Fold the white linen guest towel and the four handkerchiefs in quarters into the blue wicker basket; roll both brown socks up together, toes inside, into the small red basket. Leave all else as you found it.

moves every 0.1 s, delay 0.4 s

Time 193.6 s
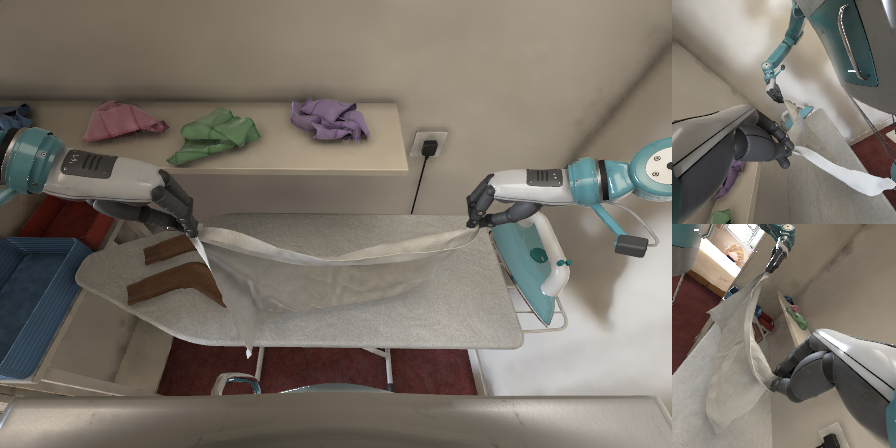C555 R562597321472595510411470534000t515538623i521548625m506540621e635553250 L453579304525597504405525483000t514445622i522440625m505461620e370544248 E500554

R502484486 L499501506500497500500
R501489490499500499500 L499500504500498501500
R500494495 L499500502
L500500501
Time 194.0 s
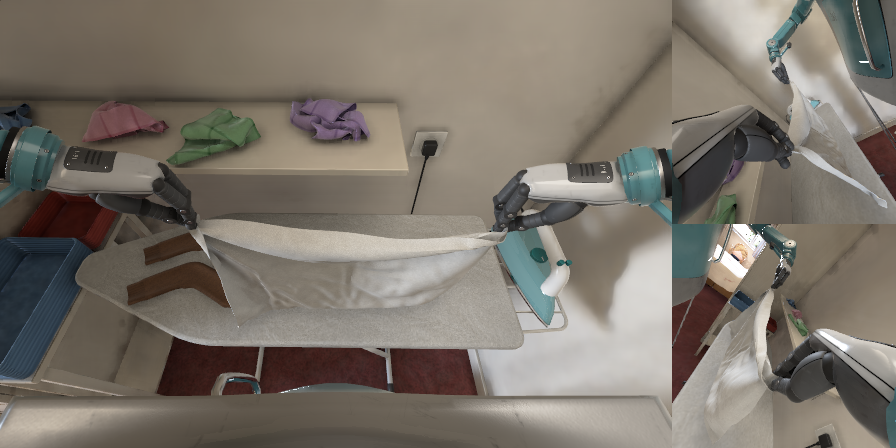C555 R565587312475596510410473533000t515538623i521548625m506540621e639540242 L451580308524597506406525477000t514445622i522440625m505461620e370544248 E500554

hold
hold
hold
hold
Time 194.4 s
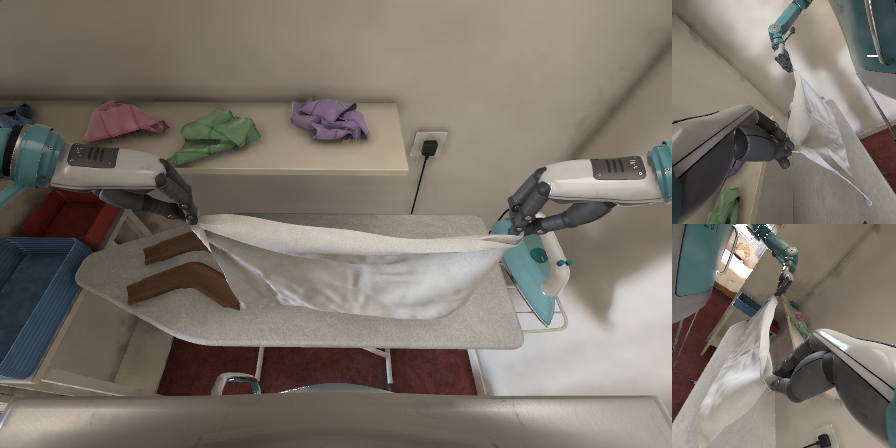C555 R566581306477597508409476533000t515538623i521548625m506540621e640534239 L451581310523597506407524473000t514445622i522441625m505461620e371545249 E500554

hold
hold
hold
hold
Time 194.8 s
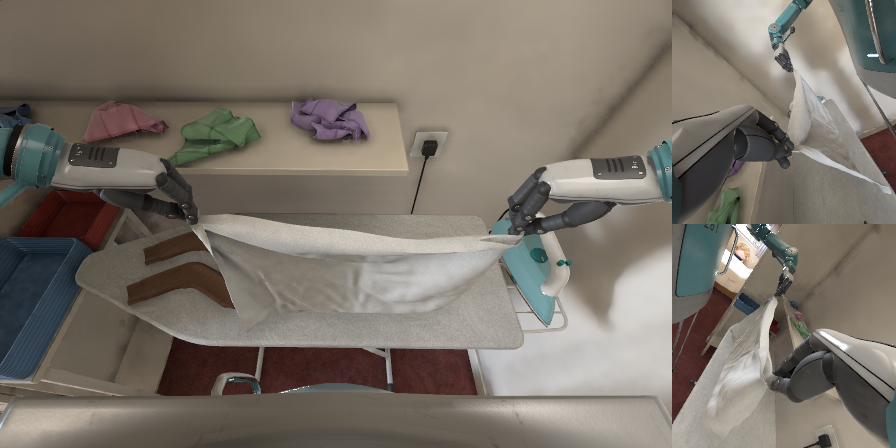C555 R566581306477597508409475533000t515538623i521548625m506540621e640534239 L451581310523597506407524473000t514445622i522441625m505461620e371545249 E500554

hold
hold
hold
hold
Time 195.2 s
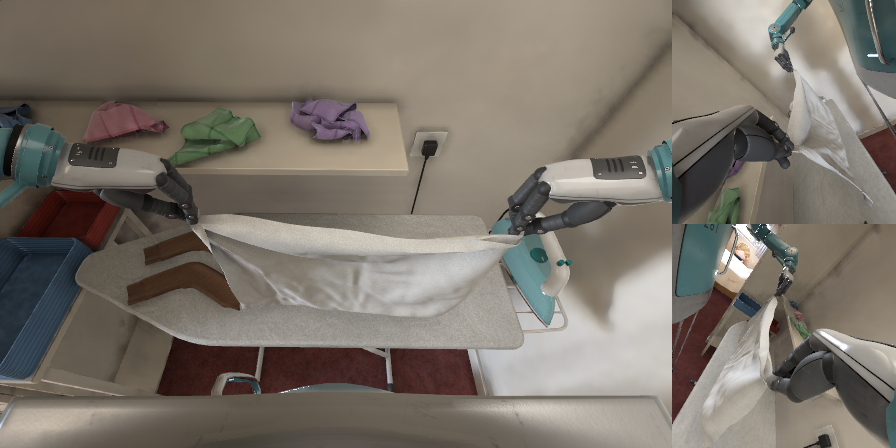C555 R566581306477597508409475533000t515538623i521548625m506540621e640534239 L451581310523597506407524473000t514445622i522441625m505461620e371545249 E500554

hold
hold
hold
hold
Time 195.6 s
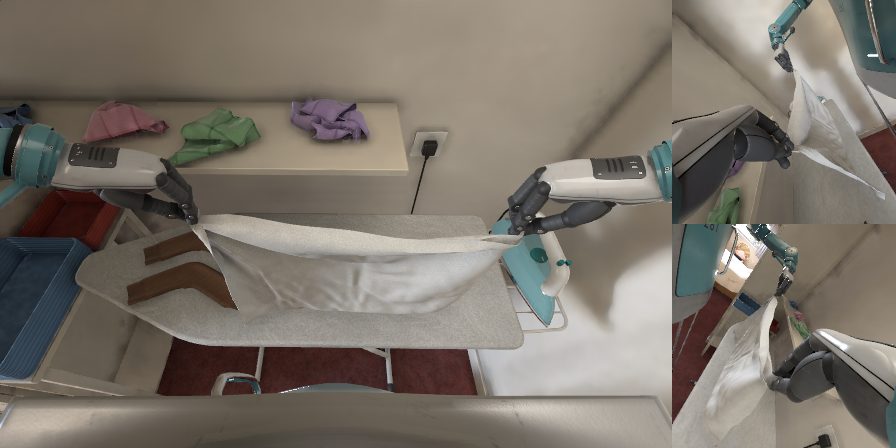C555 R566581306477597508409475533000t515538623i521548625m506540621e640534239 L451581310523597506407524473000t514445622i522440625m505461620e371545249 E500554

hold
hold
hold
hold
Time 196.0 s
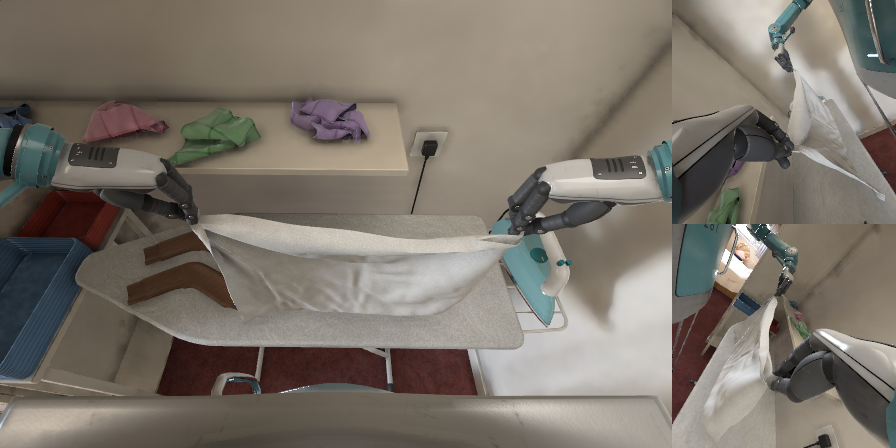C555 R566581306477597508409475533000t515538623i521548625m506540621e640534239 L451581310523597506407524473000t514445622i522440625m505461620e371545249 E500554

hold
hold
hold
hold
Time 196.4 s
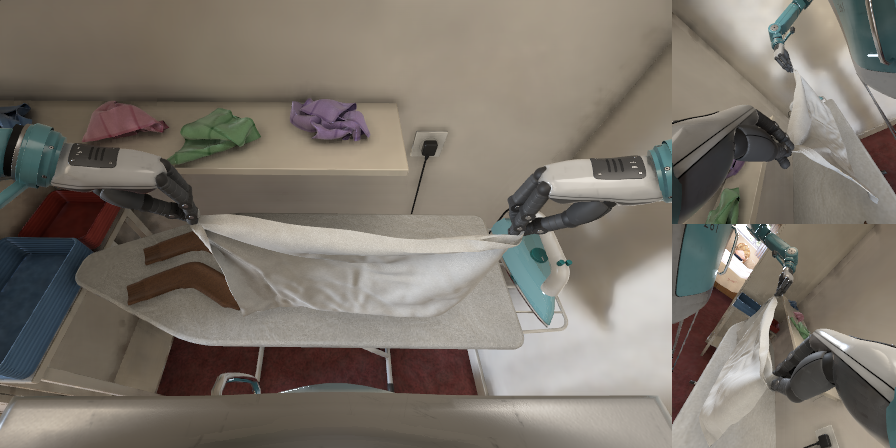C555 R566581306477597508409475533000t515538623i521548625m506540621e640534239 L451581310523597506407524473000t514445622i522440625m505461620e371545249 E500554

hold
hold
hold
hold
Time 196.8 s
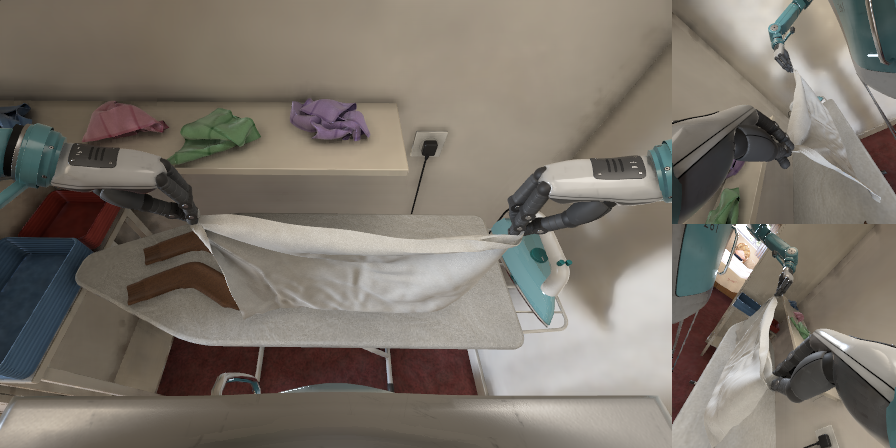C555 R566581306477597508409475533000t515538623i521548625m506540621e640534239 L451581310523597506407524473000t514445622i522440625m505461620e371545249 E500554

hold
hold
hold
hold
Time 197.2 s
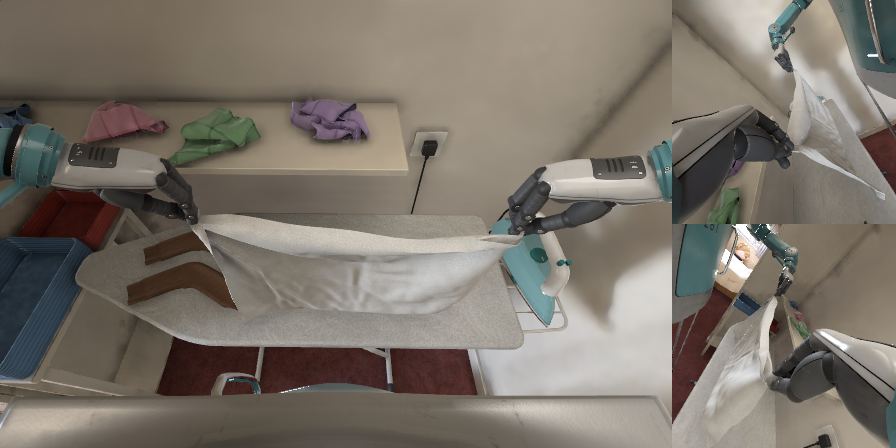C555 R566581306477597508409475533000t515538623i521548625m506540621e640534239 L451581310523597506407524473000t514445622i522440625m505461620e371545249 E500554

hold
hold
hold
hold
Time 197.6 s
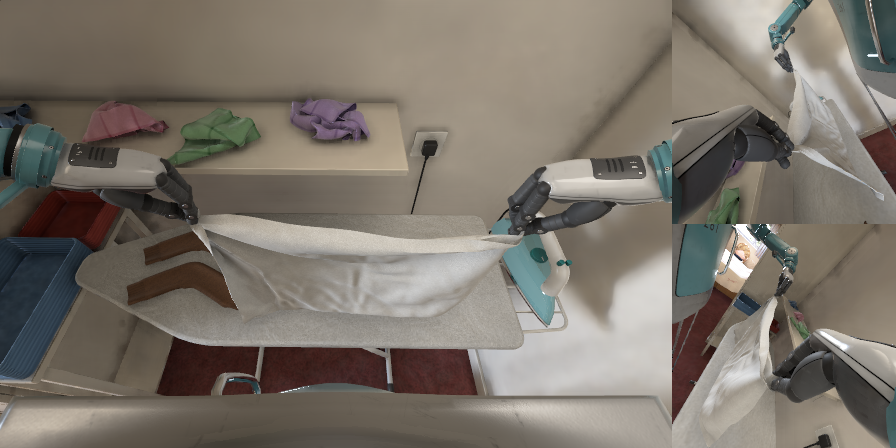C555 R566581306477597508409475533000t515538623i521548625m506540621e640534239 L451581310523597506407524473000t514445622i522440625m505461620e371545249 E500554

hold
hold
hold
hold
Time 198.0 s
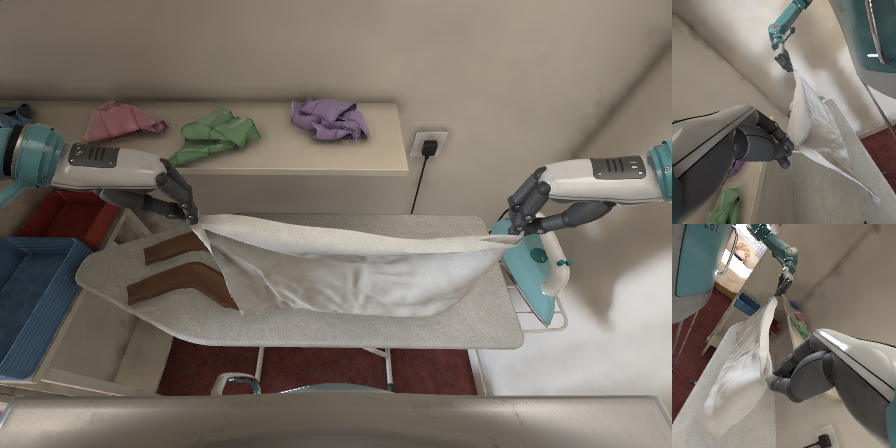C555 R566581306477597508409475533000t515538623i521548625m506540621e640534239 L451581310523597506407524473000t514445622i522440625m505461620e371545249 E500554

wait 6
R501500500
R502499500 L499500500
R502499500 L498500500
R502500500 L497500500
R503500500 L497500500
